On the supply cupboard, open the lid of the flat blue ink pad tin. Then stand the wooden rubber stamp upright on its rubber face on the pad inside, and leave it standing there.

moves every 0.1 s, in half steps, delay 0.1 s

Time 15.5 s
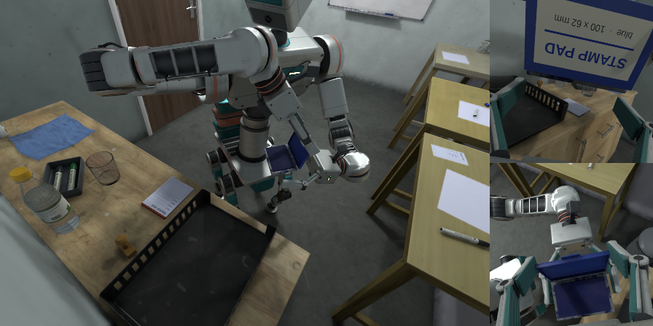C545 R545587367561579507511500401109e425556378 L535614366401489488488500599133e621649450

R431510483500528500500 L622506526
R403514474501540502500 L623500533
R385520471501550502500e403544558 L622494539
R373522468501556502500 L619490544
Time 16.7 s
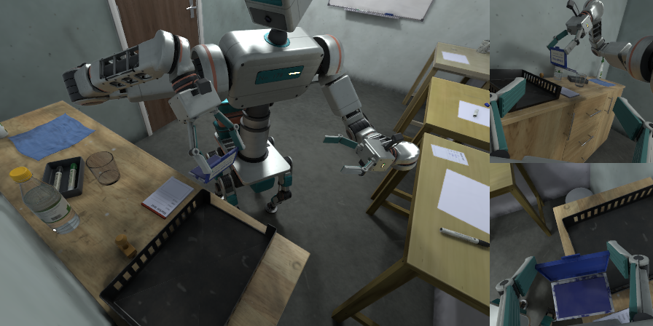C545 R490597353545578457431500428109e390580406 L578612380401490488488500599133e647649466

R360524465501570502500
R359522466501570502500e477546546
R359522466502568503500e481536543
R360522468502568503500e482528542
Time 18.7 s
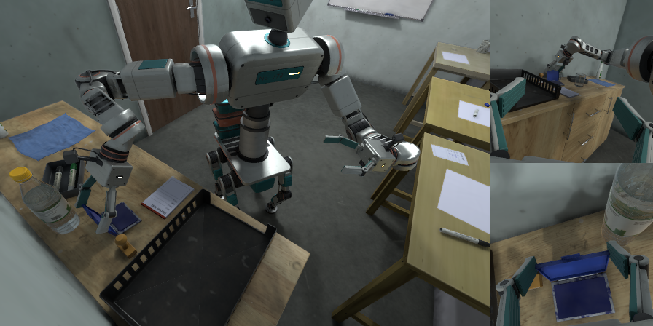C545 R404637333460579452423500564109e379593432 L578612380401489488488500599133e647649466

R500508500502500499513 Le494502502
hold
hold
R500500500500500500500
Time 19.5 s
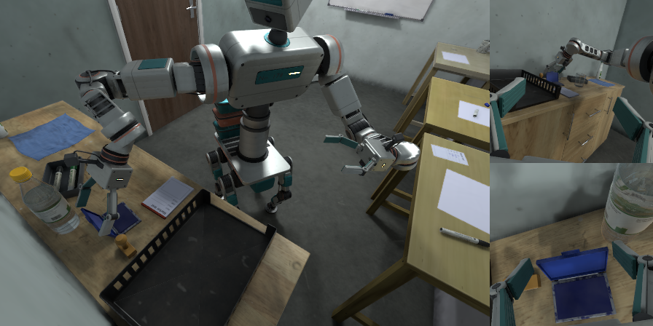C545 R404638333460579453423500564122e379593432 L578612380401489488488500599133e646649466

hold
R502494503
R507484505500500500497
R513468510500500500497
R523454510500498500500
R548452500498492501500e506482475
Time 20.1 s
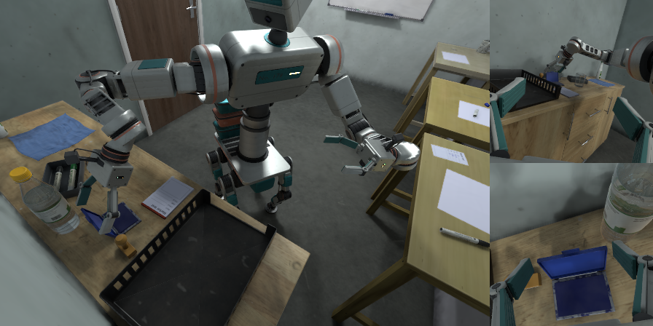C545 R404636334461579453423500564122e379593432 L578612380401489488488500599133e646649466

R576458486497486502500e511476456
R597474475497480502462
R605488468497480502460
R595500469498482501464
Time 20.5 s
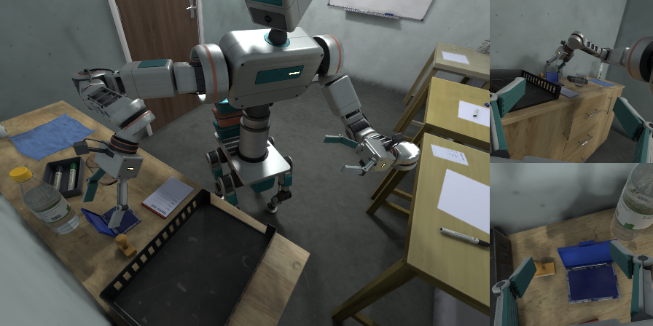C545 R417629332464578449418500558093e382589423 L578612380401489488488500599133e646649466

R580504473498484501486
R556506481498488501500
R539506487
R521504494499496498500
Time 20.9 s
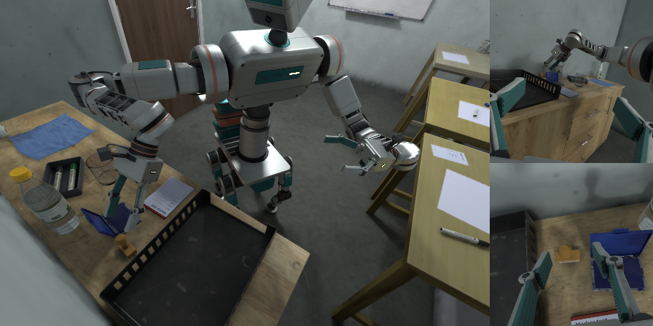C545 R428630328467577445414500551066e384588416 L578612380401489488488500599133e646649466

hold
hold
hold
R498506497500500500497
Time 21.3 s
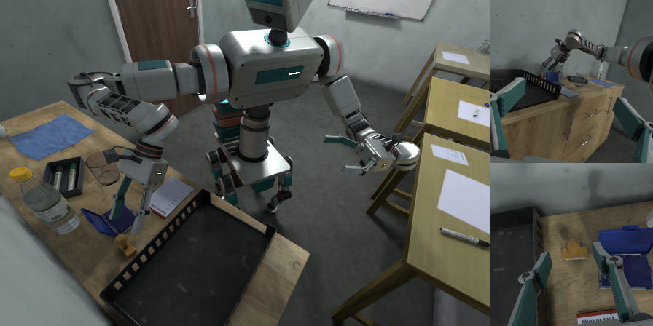C545 R431630328468577444413500550066e385588414 L578612380401489488488500599133e646649466

R494516492500500500490
R489532483
R484546477500500500490
R482552471
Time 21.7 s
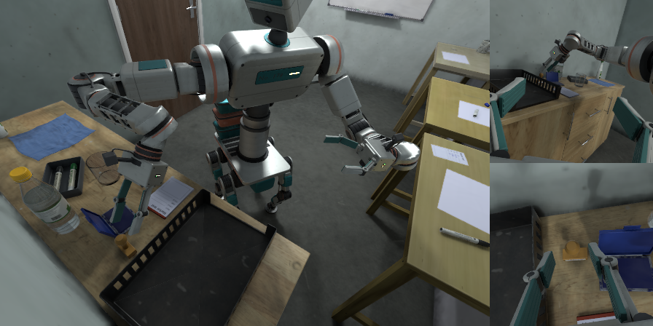C545 R430632326468577445413500550056e385588415 L578612380401489488488500599133e646649466

R482552471
R485542474500500500497
R488530481
R493518488
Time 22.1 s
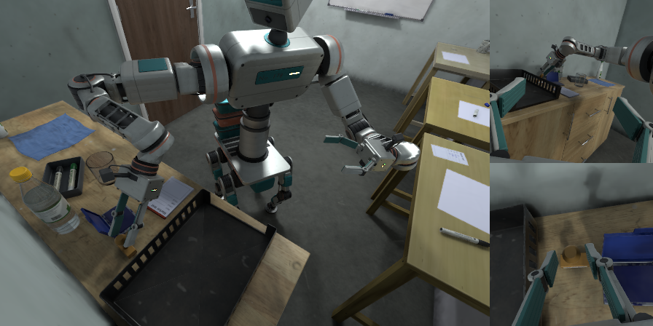C545 R428640322468577445413500550046e385589414 L578612380401489488488500599133e646649466

hold
hold
R500500500498498501475
hold
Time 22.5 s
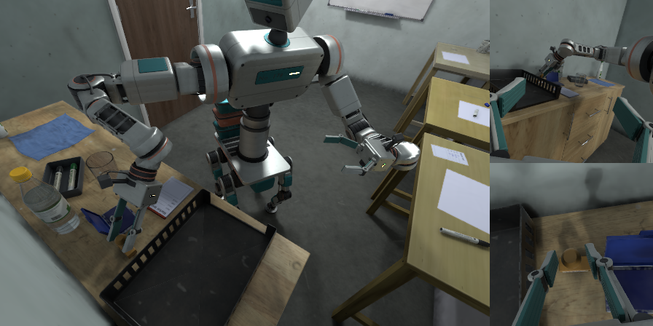C545 R427643320468577445413500550046e385589413 L578612380401489488488500599133e646649466

hold
R500500500500500500500
R500498500
R501492502500500500493
R502480503500500500504
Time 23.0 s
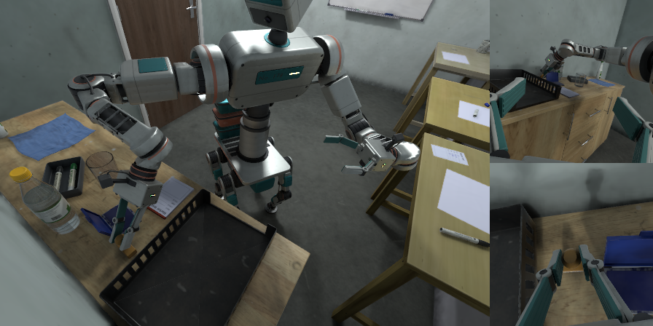C545 R427643320468576444413500550027e385589414 L578612380401489488488500599133e646649466

R509460511
R513446523500502500500
R507444551502504499500
R494456576e480498546 Le498500501
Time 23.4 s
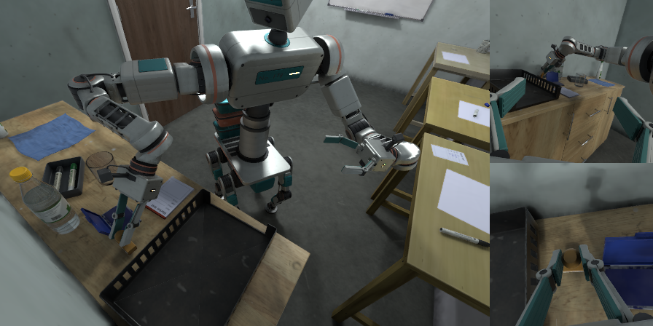C545 R428638322468576444413500549027e385589414 L578612380401489488488500599133e646649466

R465478591502504499500
R439500594500504500500
R429512581501504502500
R432516566501504502500
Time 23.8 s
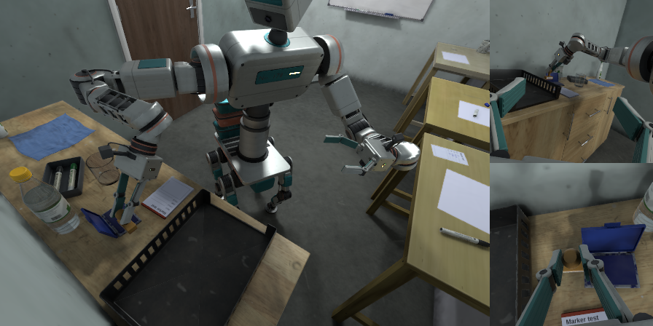C545 R424632335467577445414501551027e381589425 L578612380401489488488500599133e646649466

R450512547
R465510533
hold
R491502507
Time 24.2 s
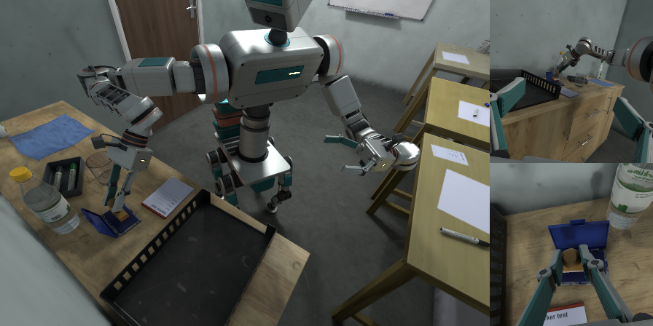C545 R415634344466577445415500553027e378592439 L578612380401489488488500599133e646649466

hold
hold
R500508500
R500514500
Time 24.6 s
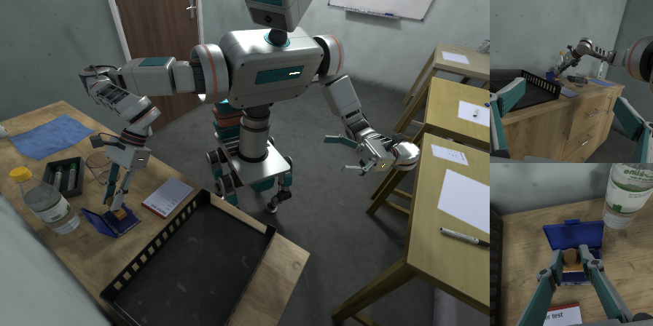C545 R413635345466577446415500553027e378593441 L578612380401489488488500599133e646649466

R500522500
R500524500e500496503
R500522500499500498500e499496506
R498518501499500498533
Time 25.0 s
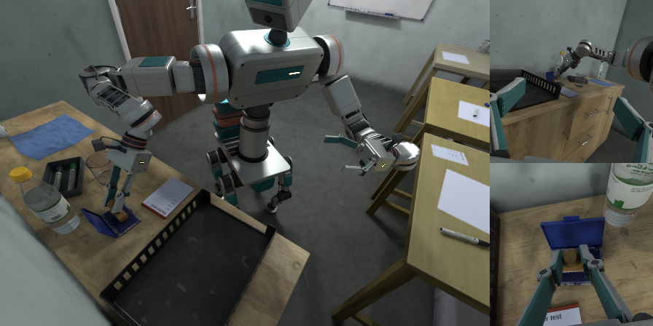C545 R413638345466577446415500553027e378593441 L578612380401489488488500599133e646649466

hold
hold
R500502500
hold
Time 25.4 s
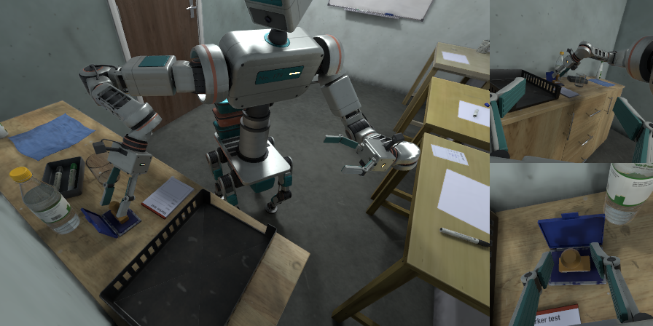C545 R413640345466577445415500553060e377592442 L578612380401489488488500599133e646649466

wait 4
R504492505500500500503
R509482511500500500511
R516460523501498502500
R522440534501496502512e501510504
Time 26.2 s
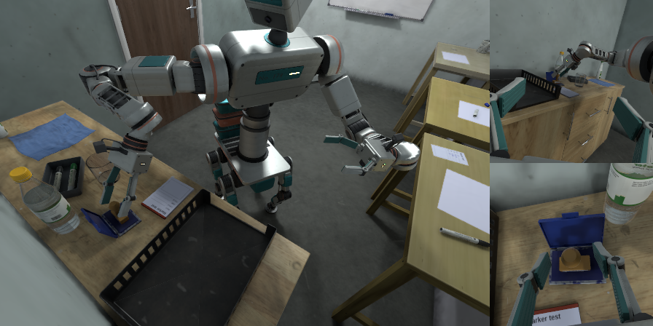C545 R414639346467577445415501553071e377592442 L578612380401489488488500599133e646649466

R524410537500490500500e504524505
R523390535500486500509e501538502
R518386529500482500500e503524495
R513398523500484500500e503512488
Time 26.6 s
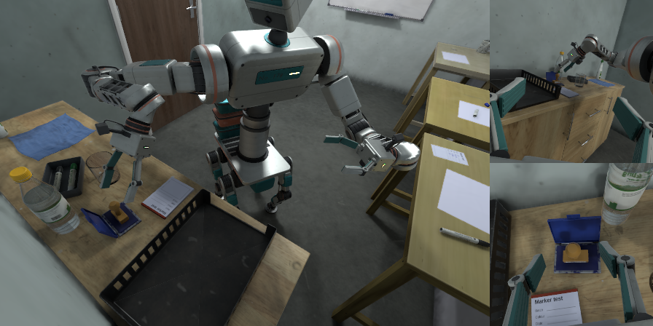C545 R417626351469577444413500549093e378595443 L578612380401489488488500599133e646649466

R510422515500486500503e501496492
R507446509500490500500e501492492
R504470505e501492494
Re502498493
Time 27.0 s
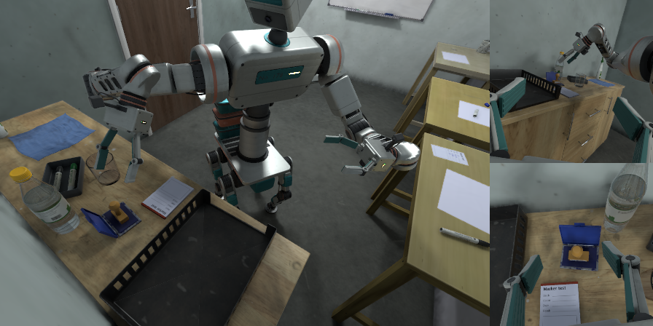C545 R419611354474577441409500541096e378596442 L578612380401489488488500599133e646649466

hold
hold
hold
hold
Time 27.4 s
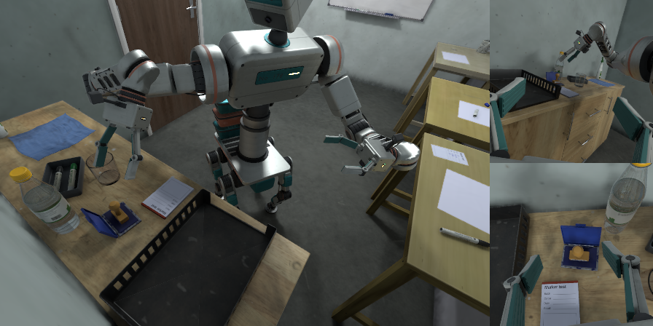C545 R420610354474577441409500540096e378596442 L578612380401489488488500599133e646649466

hold
hold
hold
hold
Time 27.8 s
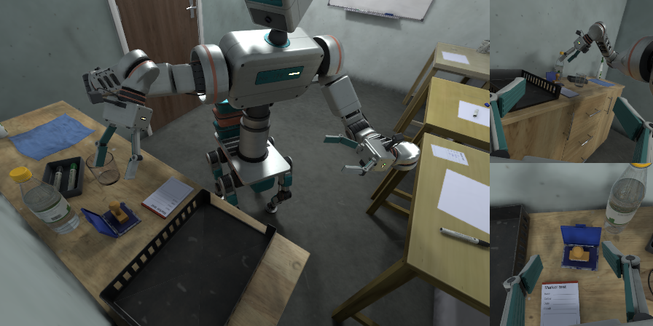C545 R420610354474577441409500540096e378596442 L578612380401489488488500599133e646649466

hold
hold
hold
hold
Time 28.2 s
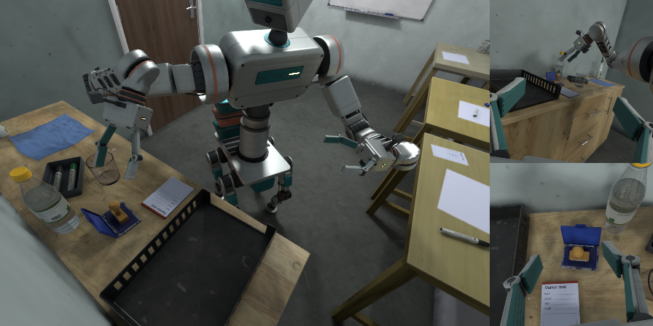C545 R420610354474577441409500540096e378596442 L578612380401489488488500599133e646649466

done
